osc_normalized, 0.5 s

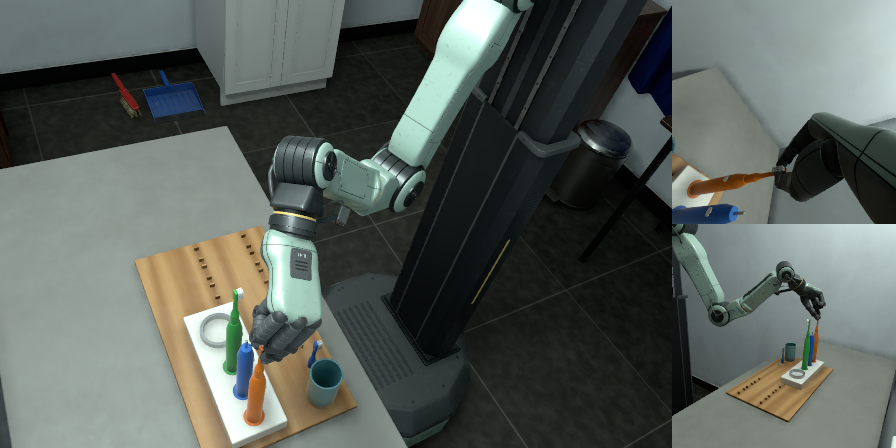R 614 297 1111, 48 8 -87, 13 98 16, 0, tips 17 45 148, 23 68 151, 8 54 76, -13 52 68. Camera 814 651 1836, -41 -53 -74, -87 47 15

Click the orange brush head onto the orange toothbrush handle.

[-0.001, 0.001, 0.071, 0.000, 0.000, 0.000, 1.00, -0.050, -0.163, 0.062, -0.032, 0.179, 0.075, 0.000, 0.000, 0.000, 0.000, 0.000, 0.000]
